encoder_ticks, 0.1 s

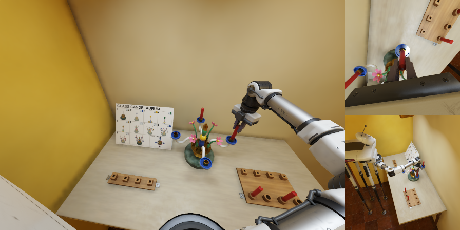R joints 59 104 -86 88 -75 93 -106, 777 -124 1057, -1 3 -100, -69 -72 -2, 17. Torso joints 680. Base. Camera 250 32 1484, 73 29 -62, 37 -93 0
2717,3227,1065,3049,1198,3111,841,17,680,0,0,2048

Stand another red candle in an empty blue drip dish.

2718,3223,1062,3052,1194,3107,842,0,680,0,0,2048
